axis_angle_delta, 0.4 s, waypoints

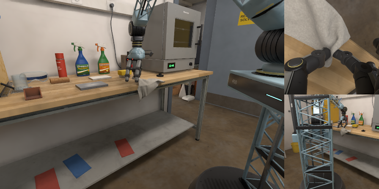R 624 -325 900, 0 0 -100, 21 98 0, 0, tips 0 -13 175, 30 94 176, 0 10 178, -30 95 177. Camera 494 541 1053, 11 -95 -30, -99 -11 0

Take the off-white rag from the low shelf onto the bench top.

position: 5.0 -4.5 -0.3; rotation: -0.35 -0.82 -0.46 0.1; thumb: 0.0 0.9 -0.4; index: 0.0 0.0 0.0; middle: 0.0 -1.5 -0.7; ring: 0.0 0.0 0.0
